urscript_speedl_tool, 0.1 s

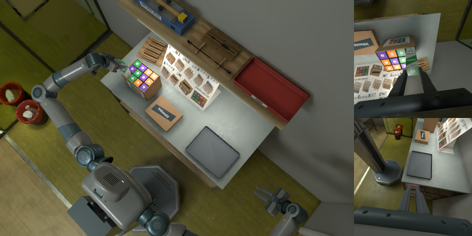R 350 1460 17, -44 82 37, 65 0 76, 16. L -407 1416 756, 31 87 38, -77 0 64, 40. Base. Camera 1723, -5 96 28, 100 5 0

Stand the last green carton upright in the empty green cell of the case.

speedl(in_tool([0.000, 0.000, 0.000, 0.00, 0.00, 0.00]), a=5) # right
rq_move(223) # right
speedl(in_tool([0.015, -0.001, 0.028, 0.00, 0.00, 0.00]), a=5) # left
rq_move(181) # left
set_base([0.000, 0.000, 0.00])
